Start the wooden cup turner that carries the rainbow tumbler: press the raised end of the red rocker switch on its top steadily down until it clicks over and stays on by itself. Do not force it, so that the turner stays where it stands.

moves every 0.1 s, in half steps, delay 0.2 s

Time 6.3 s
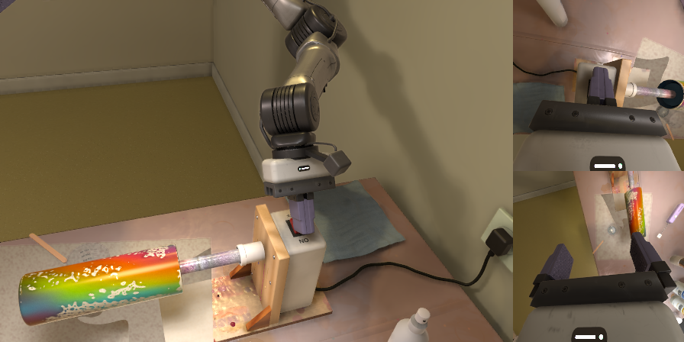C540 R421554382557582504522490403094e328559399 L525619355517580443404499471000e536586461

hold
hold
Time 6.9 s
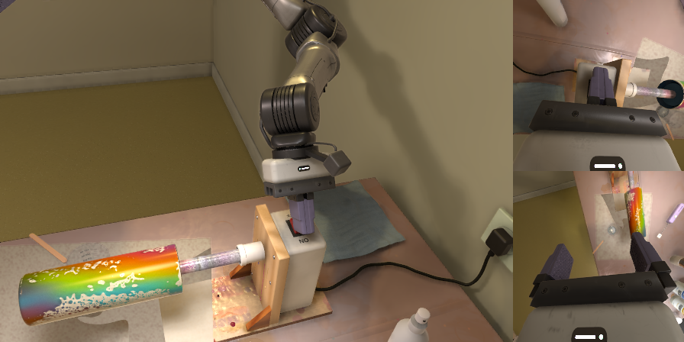C540 R421554382557582504522490403094e328559399 L525619355517580443404499471000e536586461

hold
hold
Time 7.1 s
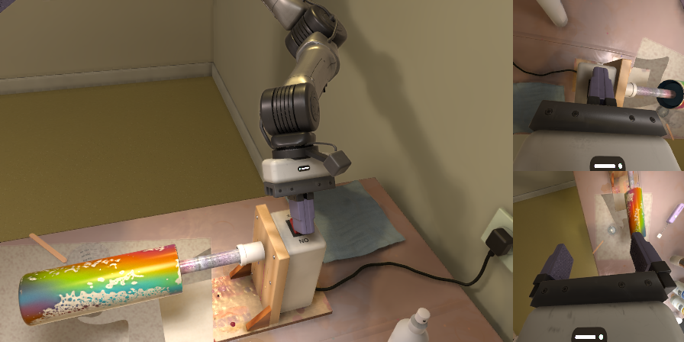C540 R421554382557582504522490403094e328559399 L525619355517580443404499471000e536586461

hold
hold
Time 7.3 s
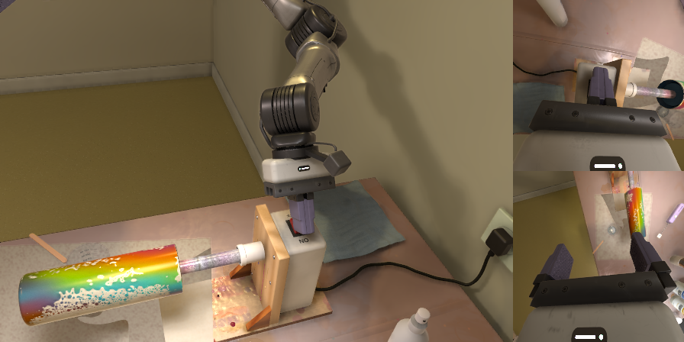C540 R421554382557582504522490403094e328559399 L525619355517580443404499471000e536586461

hold
hold
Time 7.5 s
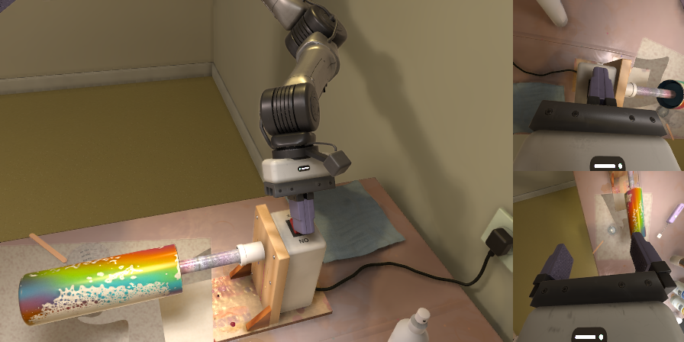C540 R421554382557582504522490403094e328559399 L525619355517580443404499471000e536586461

hold
hold
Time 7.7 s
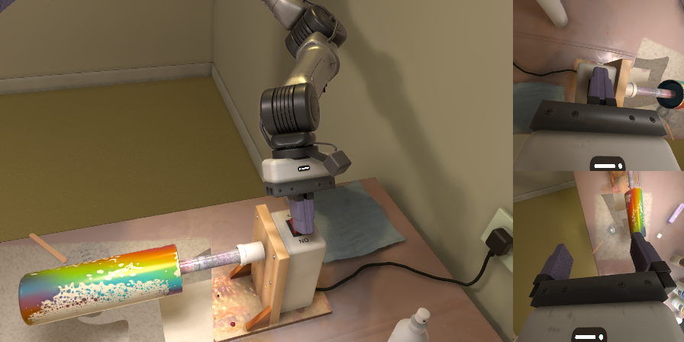C540 R421554382557582504522490403094e328559399 L525619355517580443404499471000e536586461

hold
hold
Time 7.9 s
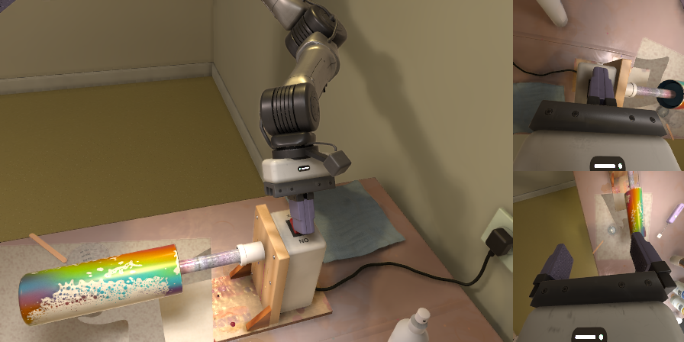C540 R421554382557582504522490403094e328559399 L525619355517580443404499471000e536586461

hold
hold
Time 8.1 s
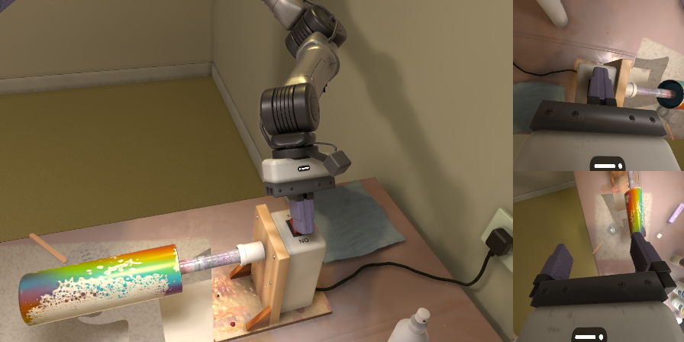C540 R421554382557582504522490403094e328559399 L525619355517580443404499471000e536586461

hold
hold
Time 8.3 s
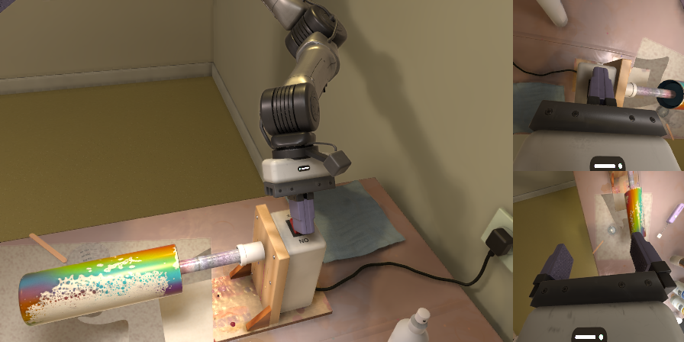C540 R421554382557582504522490403094e328559399 L525619355517580443404499471000e536586461

hold
hold
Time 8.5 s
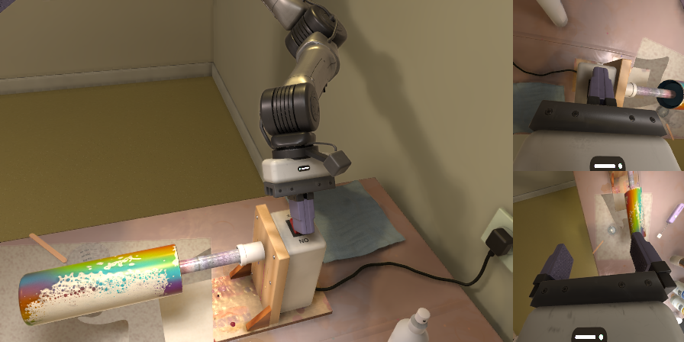C540 R421554382557582504522490403094e328559399 L525619355517580443404499471000e536586461

hold
hold
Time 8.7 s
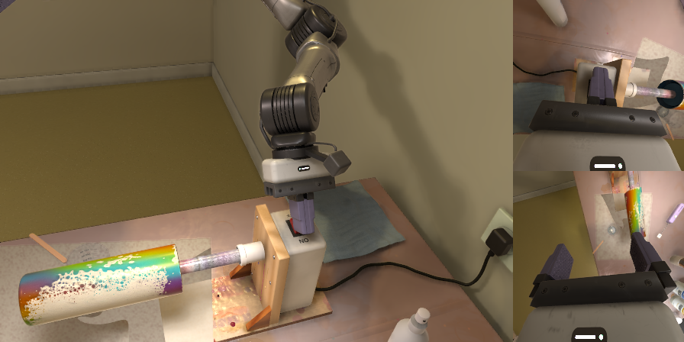C540 R421554382557582504522490403094e328559399 L525619355517580443404499471000e536586461

hold
hold
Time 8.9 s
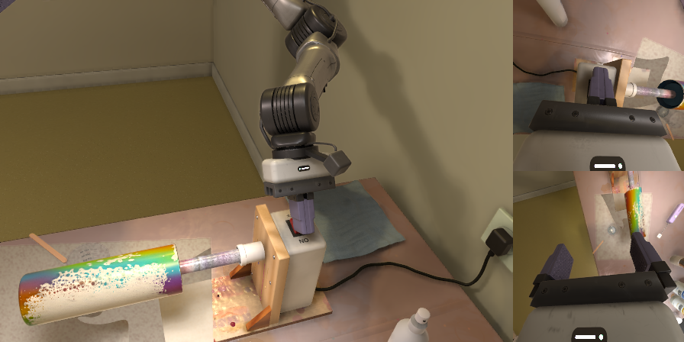C540 R421554382557582504522490403094e328559399 L525619355517580443404499471000e536586461

hold
hold
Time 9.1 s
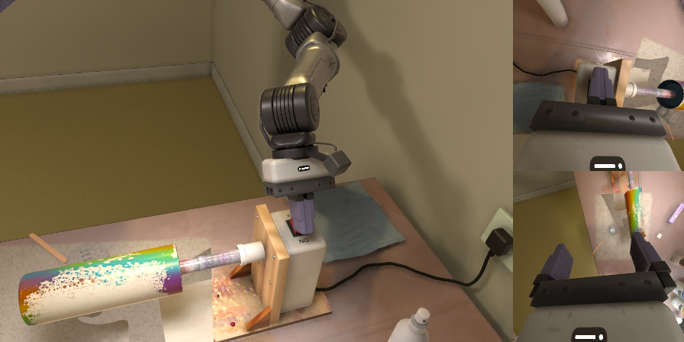C540 R421554382557582504522490403094e328559399 L525619355517580443404499471000e536586461

hold
hold
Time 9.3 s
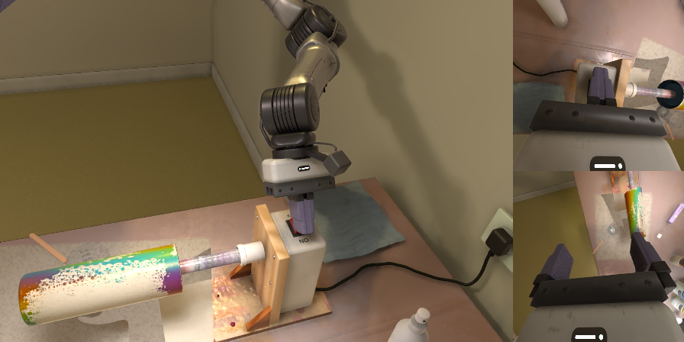C540 R421554382557582504522490403094e328559399 L525619355517580443404499471000e536586461

hold
hold
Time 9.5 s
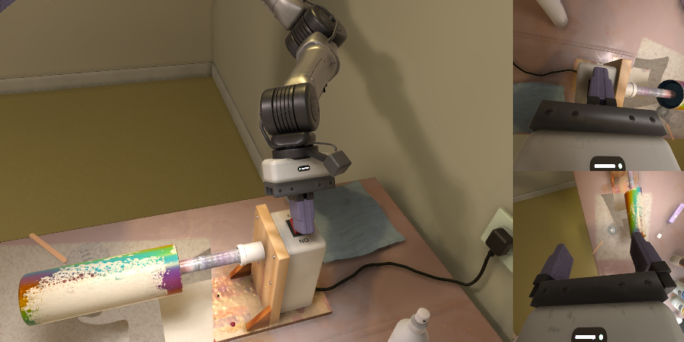C540 R421554382557582504522490403094e328559399 L525619355517580443404499471000e536586461

hold
L499500504503500500540
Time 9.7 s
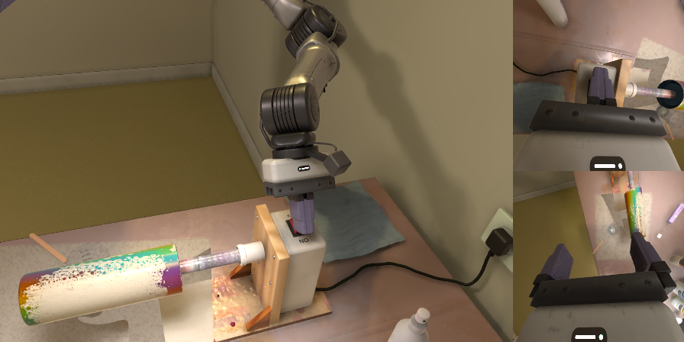C540 R421554382557582504522490403094e328559399 L525619355517580443404499471000e536586461

L500486506503500500540
L500466506500500500540
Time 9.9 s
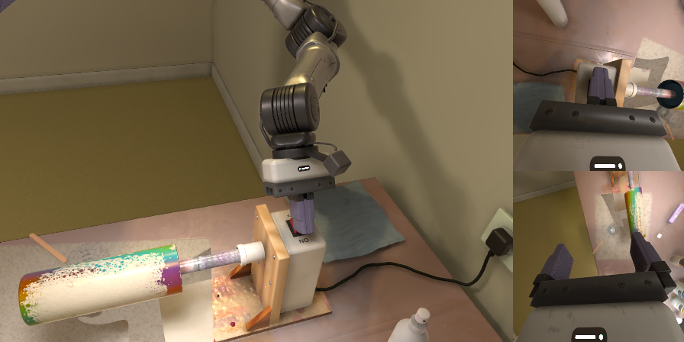C540 R420554382557582504522490403094e328559399 L525619356517581444404500471000e536586461

L500448506500498500540
L496440513500500500540
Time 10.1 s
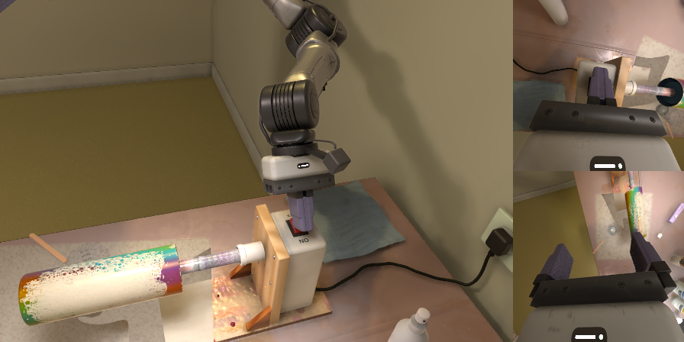C540 R420554383557582504522490403094e328559399 L525616356517581443404500471000e537585461

L493436518500500500540
L493438524500500500540
